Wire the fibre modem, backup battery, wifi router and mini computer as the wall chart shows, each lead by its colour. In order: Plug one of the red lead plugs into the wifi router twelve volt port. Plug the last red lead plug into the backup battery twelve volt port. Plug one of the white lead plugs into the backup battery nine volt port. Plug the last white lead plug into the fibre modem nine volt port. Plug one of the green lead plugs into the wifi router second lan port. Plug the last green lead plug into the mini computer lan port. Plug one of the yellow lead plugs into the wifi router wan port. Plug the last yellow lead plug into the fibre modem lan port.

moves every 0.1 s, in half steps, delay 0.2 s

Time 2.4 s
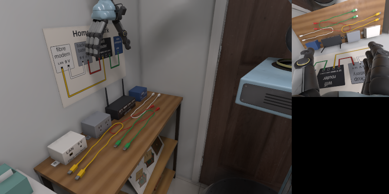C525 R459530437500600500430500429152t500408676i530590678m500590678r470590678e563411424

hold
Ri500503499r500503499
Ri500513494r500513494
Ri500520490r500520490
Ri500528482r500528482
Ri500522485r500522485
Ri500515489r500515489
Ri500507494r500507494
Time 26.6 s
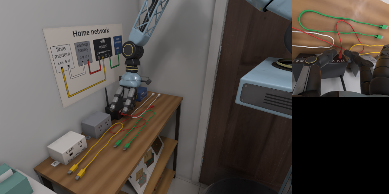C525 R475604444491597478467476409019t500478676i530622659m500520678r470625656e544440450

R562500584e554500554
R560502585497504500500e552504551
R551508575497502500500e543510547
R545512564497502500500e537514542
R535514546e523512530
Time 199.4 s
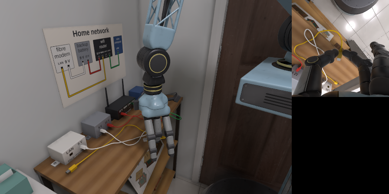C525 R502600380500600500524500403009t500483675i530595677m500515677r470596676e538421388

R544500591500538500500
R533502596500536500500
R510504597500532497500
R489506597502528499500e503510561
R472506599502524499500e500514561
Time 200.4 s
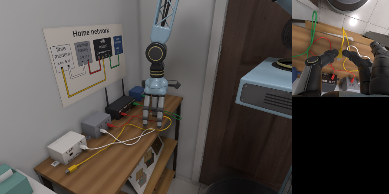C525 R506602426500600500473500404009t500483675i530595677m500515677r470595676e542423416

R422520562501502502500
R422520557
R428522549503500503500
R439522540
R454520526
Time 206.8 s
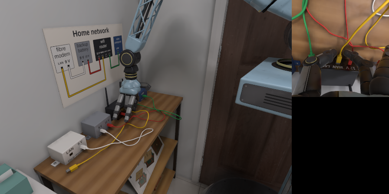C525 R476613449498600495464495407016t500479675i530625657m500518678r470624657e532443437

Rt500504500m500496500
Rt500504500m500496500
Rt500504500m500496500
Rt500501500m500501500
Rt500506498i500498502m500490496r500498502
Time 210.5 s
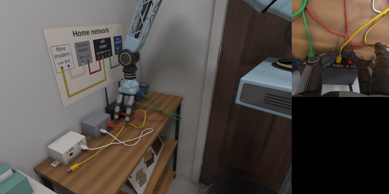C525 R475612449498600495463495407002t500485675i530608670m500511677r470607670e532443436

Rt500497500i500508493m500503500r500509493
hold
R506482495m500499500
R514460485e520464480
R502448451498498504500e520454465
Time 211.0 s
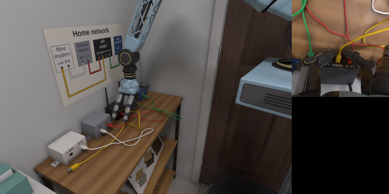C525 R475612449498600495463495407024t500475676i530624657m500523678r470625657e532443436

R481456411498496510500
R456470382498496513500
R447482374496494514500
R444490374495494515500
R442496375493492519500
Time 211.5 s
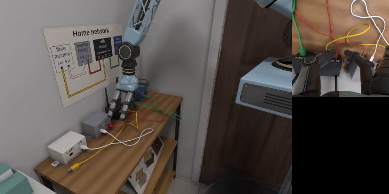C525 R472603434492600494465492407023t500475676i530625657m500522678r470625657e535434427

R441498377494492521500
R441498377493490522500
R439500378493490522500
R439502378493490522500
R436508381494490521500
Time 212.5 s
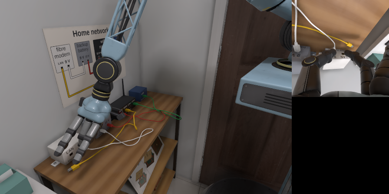C525 R439604374465592483483476404023t500475676i530625657m500522678r470625657e521442403

R479508473
R492504488
R500500500
hold
hold
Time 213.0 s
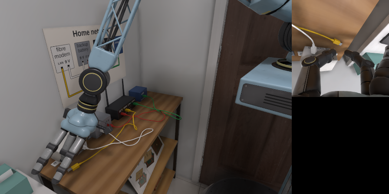C525 R430607363462590481486474404023t500475676i530625657m500522678r470625657e516447397

R496510498501498507500
R493520498502498511500
R495530497502500511500
R496528498
R500524500501500504500
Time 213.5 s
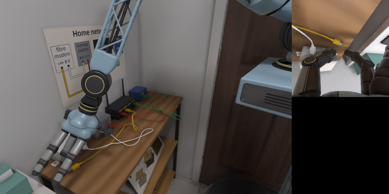C525 R430609363458589482488474404023t500475676i530625657m500522678r470625657e515449396

R500518500
R509512495
R515502490
R524498482
R529498478
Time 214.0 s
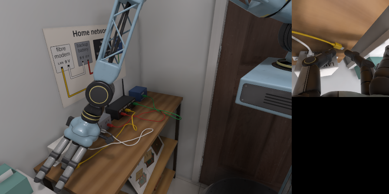C525 R429614363455588482488475404023t500475676i530625657m500522678r470625657e513453394

R533500477e506490482
R531500478
R525500483
R518498487t500501500
R509486495500494497500
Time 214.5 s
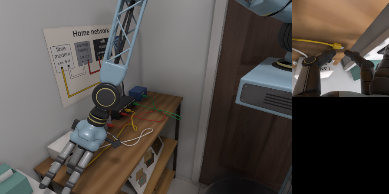C525 R436614357455588482488475404023t500475676i530625657m500522678r470625657e514450390

R503472500503484495500
R500470506506462489500
R502478506511440482500
R501486510514426480500
R502490509518422481500e491530566
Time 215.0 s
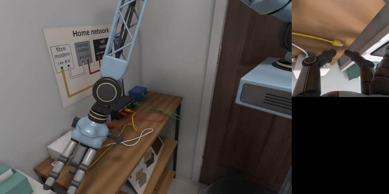C525 R439610356460590479499477403022t500476676i530625657m500522678r470625657e516447393

R502492506521422485500
R501494502522422486500
R501496504525422489500
R498496507526422493500
R498496504526420499500
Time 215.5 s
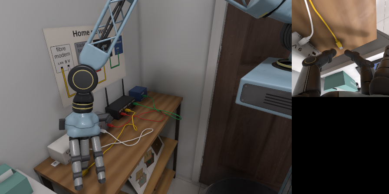C525 R440608357489597479558488419022t500476676i530625657m500522678r470625657e514453407

R497496503525422502500
R500496503522436504500
R501496502518452506500
R501498502511474504500
hold
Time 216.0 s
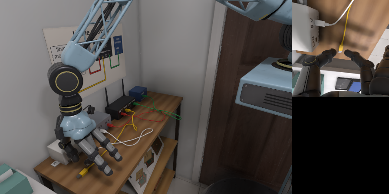C525 R440607359499600496595500470022t500476676i530625657m500522678r470625657e512456402

R500500500500500500500
hold
hold
R502512499500506500500
R506524498500512500500
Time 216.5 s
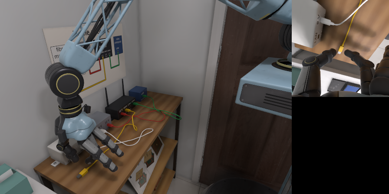C525 R440607359498600500598502481022t500476676i530625657m500522678r470625657e512456400

R509536498500514500500
R507536499500512500500
R504532499500508500500
R502524499
R500516500
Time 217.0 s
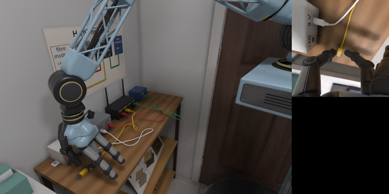C525 R441613359498600501596502473022t500476676i530625657m500522678r470625657e510459398

R501512502
hold
hold
R500502500
hold
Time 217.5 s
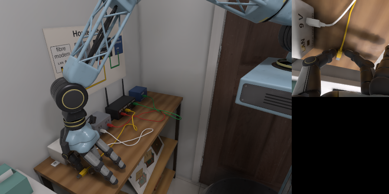C525 R442617359498600501596502471022t500476676i530625657m500522678r470625657e509461397

Rm500500501
Rt500503500m500498500
R500500500t500505500m500496500
Rm500496500
Rt500505500m500496500
Rt500505500m500496500
Rt500502500m500496500
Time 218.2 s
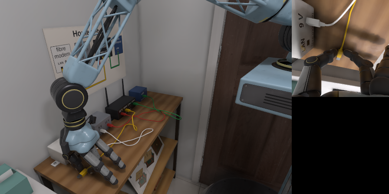C525 R442617359498600501596502471015t500480676i530625657m500518678r470625657e509461397

Rt500501499i500499501m500497499r500499501
Rt500504498i500494505m500492497r500496504
Rt500507497i500493506m500489495r500493506
Ri500493506m500490496r500492507
Rt500508497i500492506m500490496r500490508
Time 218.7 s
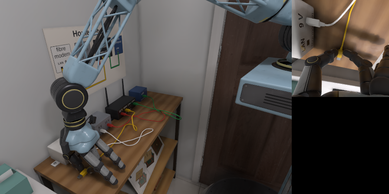C525 R442617359498600501596502471011t500482676i530622659m500517677r470623659e509461397

R500496500i500492506r500492506
R500492500i500492506
R500486500i500492505m500490497r500496503
R501480502i500492505
R501472502i500492505r500498501
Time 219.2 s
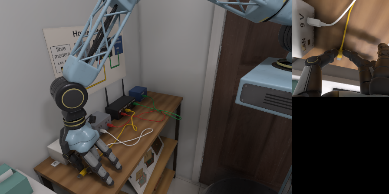C525 R442616359498600501596502471010t500482675i530611668m500516677r470610669e509461397

R500466500i500492505
R500466500e511476498
R502476499i500497502r500497502
Ri500499500r500496502
hold
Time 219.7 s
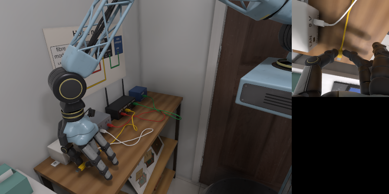C525 R442609359498600501596502471010t500482675i530600675m500516677r470608670e511456398

hold
R500492503500514500500t500511496i500499500m500484494r500498501
R500484506500532500500t500514494i500498501m500479491r500496502
R499478508500552500500i500497501
R501480510499566498500t500515494i500497501m500479491r500496502
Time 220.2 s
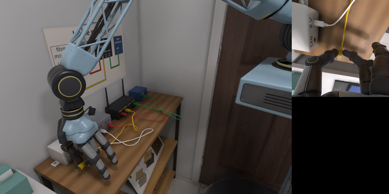C525 R442608359498600501594502466010t500483675i530598675m500516677r470603673e512455397

R501484507499574498500r500497501
R501490507500576500500r500497501
R502496506500576500500
R501498507500576500500i500499500r500497501
R501498507500576500500
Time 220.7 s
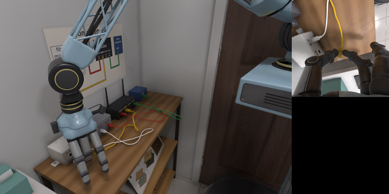C525 R442604361499600501559502419009t500483675i530595676m500515677r470597675e514450391

R501500507500574500500
R501506507498574501500e504496462
R496512511498572501500
R489520515500564500500
R480528520500550500500
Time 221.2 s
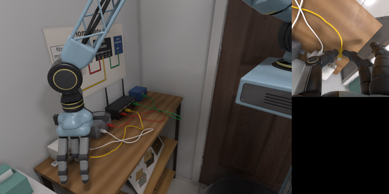C525 R442605363499600501496501400009t500483675i530594676m500515677r470595676e515448383

R473530521500530500500
R472524516
R482514510
hold
R500498500
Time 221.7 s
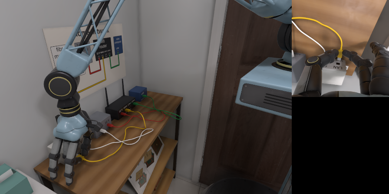C525 R436611367499600501466501406009t500483675i530594676m500515677r470595676e512454379

hold
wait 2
Ri500501500r500502499
Ri500510495r500510495
hold
Ri500510495r500510495
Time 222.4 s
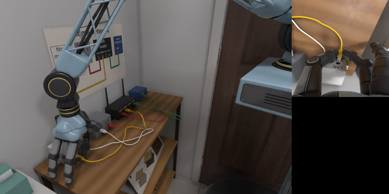C525 R436611367499600501467501406009t500483675i530594676m500515677r470595676e512455380

R500500500500502500500i500509495r500509494
Ri500509494r500509494
Ri500509494r500509494
Ri500509494r500509494
Ri500509494r500509494
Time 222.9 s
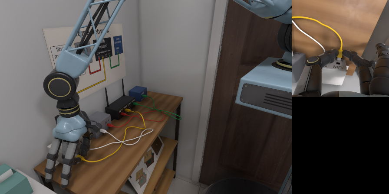C525 R436611367499600501466501406009t500483675i530608669m500515677r470609668e512455379

hold
hold
hold
R491500505
R482500510
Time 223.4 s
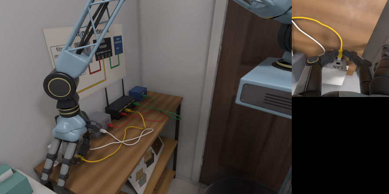C525 R436611367499600501466501406009t500483675i530620661m500515677r470621660e512455379

R479500513
R484500509
R488498505
R493498504
R494500505
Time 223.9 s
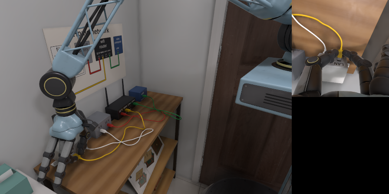C525 R432611369499600501466501406009t500483675i530620661m500515677r470621660e510457381

R494500505
hold
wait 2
R493498504
R490498504
R488498505
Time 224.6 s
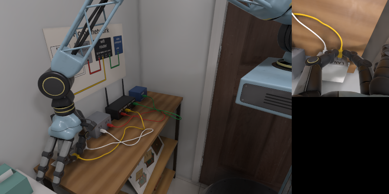C525 R431611369499600501466501406009t500483675i530620661m500516677r470621660e510458381

R491500505
hold
hold
R497500503
R498500501
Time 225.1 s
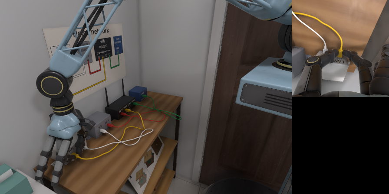C525 R430611370500600501466501406009t500483675i530620661m500516677r470621660e510459382

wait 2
Rt500507497i500503497m500489496r500503498
Rt500501500i500499500m500499500r500499500
Rt500499500i500499500m500501500r500499501
Ri500499501
Rt500499500m500500499r500503498
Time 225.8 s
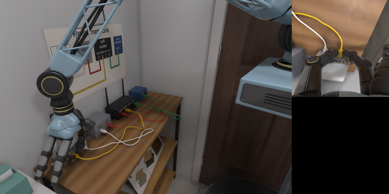C525 R430611370499600501466501406010t500483675i530621660m500516678r470623659e510458382

Rt500499500m500501500r500502498
R506500498496500501500m500501500
R516502491491502502500
R522506489483504504500t500499499m500499500
R521510490475504508500m500499500r500504497
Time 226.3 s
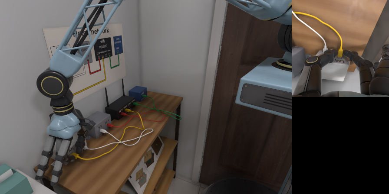C525 R430611370499600501466500406014t500481676i530620661m500518678r470619662e510458382

R511508498477504507500t500500499
Rr500503497
Rt500499500i500502498m500501500r500503497
R502500499498500501500t500499501r500502498
hold
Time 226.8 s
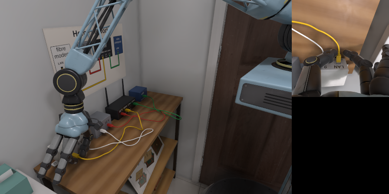C525 R434613368494599486464485408014t500480675i530620661m500517678r470621661e511456394

hold
Ri500502499r500501499
Ri500502499r500502499
Rt500502500i500502498m500499500r500502498
Rt500505500i500501499m500496500
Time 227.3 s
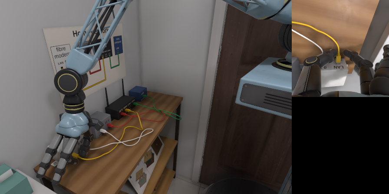C525 R434613368494599486464484408016t500479676i530622659m500518678r470622659e511456395

hold
Rt500501500m500496500
Rt500499500m500496500
Rt500498500m500496501
Rm500496501
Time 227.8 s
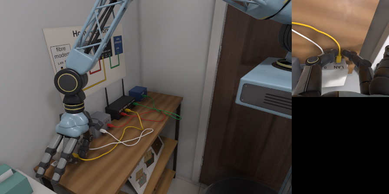C525 R434613368494599486464484408009t500482676i530625657m500514678r470624657e511456395

Rm500495500
Rt500503499m500497498
Rt500511496i500496503m500487493r500497503
Rt500520492i500493506m500474486r500494505
Rt500525488i500493506m500467480r500493506
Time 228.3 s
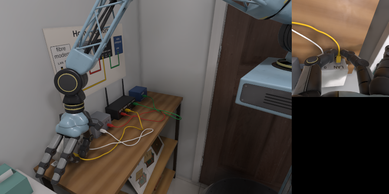C525 R434613368494599486464484408004t500481676i530625657m500508677r470624657e511456395

R498498501i500492506r500492506
R493496501t500524488i500492506m500467479r500492506
R487496503t500525487i500492506m500465478r500492506
R483496504t500526486i500492505m500463476r500492505
R481498509i500492505r500492505
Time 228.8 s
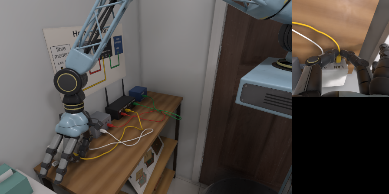C525 R434612368494599486464484408000t500484675i530614666m500507676r470614665e511456395

R479496510i500492505r500492505
R478496511i500492505r500492505
R481498509i500492504r500492505
R479498510i500494503r500493503
R479498510500500503500i500496502
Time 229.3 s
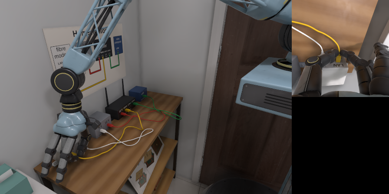C525 R432612368495599485463485408000t500484675i530602673m500507676r470602673e510458395

Ri500496502r500497501
Ri500497501r500498501
hold
R481496509
R487496506
R494496502
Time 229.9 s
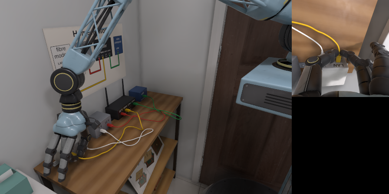C525 R432613368495599485463484409000t500484675i530594676m500507676r470595676e510458396

R500496500
R503498500
R503498500
hold
hold
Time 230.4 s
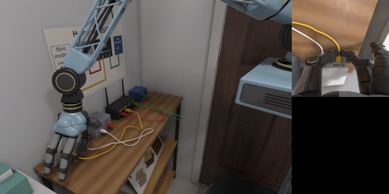C525 R432612368494599485463484408000t500484675i530594676m500507676r470595676e511457396

Rt500525487i500501500m500465477r500501500
R500498500t500517492i500510495m500477487r500510495
Rt500503499i500520489m500499498r500523486
Rt500495501m500511502r500522486
Rt500494501i500516489m500513502r500516489
Rt500494501i500514489m500513502r500512491
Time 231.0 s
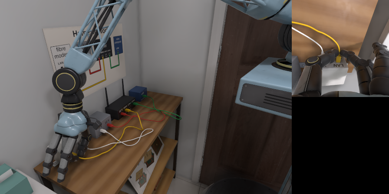C525 R432612368494599485463484408001t500484675i530603672m500508677r470604672e511457396

Rm500506501
Rt500499500m500501500
R501498502
R503490500
R504482499
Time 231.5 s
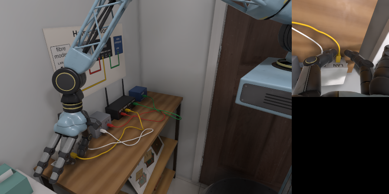C525 R432612368494599485463484408020t500478676i530624657m500521678r470624657e511457395

R509472495m500499500
R513472494
R509480495
hold
hold
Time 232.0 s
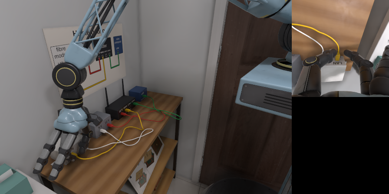C525 R434608367494599485463484408018t500478676i530625657m500520678r470625657e513453395

hold
R518484508501500502500
R537466515504502505500t500496500m500504500
R561442524507504508500t500493500m500507500
R577428528511504509500t500490500m500510500e569402472
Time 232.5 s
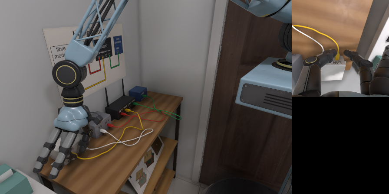C525 R435606367494599486463484408018t500478676i530625657m500520678r470625657e514451395

R585422535513504512500t500488500m500512500e582394461
R588420535515504514500t500488500m500512500
R588422535516506513500t500487500m500512500
R587422533517508514500t500487500m500512500
R586422532517508514500t500487500m500512500
